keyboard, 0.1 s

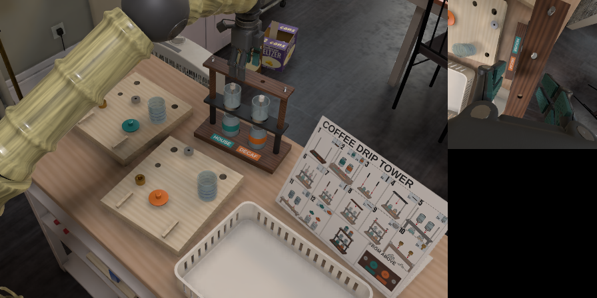R 75 898 1129, 0 100 1, 54 -1 84, 71. Base. Camera 2089, 1 75 67, 100 -2 0

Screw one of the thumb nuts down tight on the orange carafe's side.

> a22 f1 s10 q1 x18
